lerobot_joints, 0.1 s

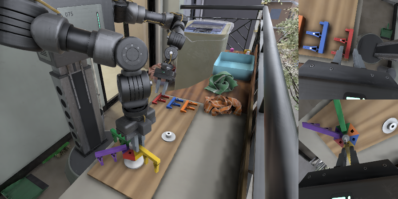R joints 99 17 -118 73 -68 16 152, 620 -206 112, 0 0 -100, 11 99 0, 12. L joints 68 56 -92 122 -49 -8 -114, 408 201 45, 6 -53 -85, -99 -15 3, 30. Torso joints 719. Camera 899 -481 525, -54 65 -53, 78 63 -3
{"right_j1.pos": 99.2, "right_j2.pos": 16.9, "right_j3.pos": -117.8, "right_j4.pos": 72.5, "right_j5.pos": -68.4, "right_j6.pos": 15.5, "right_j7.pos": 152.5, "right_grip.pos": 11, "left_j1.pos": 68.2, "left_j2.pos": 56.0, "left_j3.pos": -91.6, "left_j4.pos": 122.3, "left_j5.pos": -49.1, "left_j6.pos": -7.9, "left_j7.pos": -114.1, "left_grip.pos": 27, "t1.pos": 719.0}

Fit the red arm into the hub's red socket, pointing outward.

{"right_j1.pos": 98.5, "right_j2.pos": 16.8, "right_j3.pos": -117.9, "right_j4.pos": 72.2, "right_j5.pos": -68.0, "right_j6.pos": 15.1, "right_j7.pos": 152.4, "right_grip.pos": 0, "left_j1.pos": 67.6, "left_j2.pos": 55.2, "left_j3.pos": -91.8, "left_j4.pos": 121.8, "left_j5.pos": -48.7, "left_j6.pos": -8.6, "left_j7.pos": -114.4, "left_grip.pos": 27, "t1.pos": 719.0}
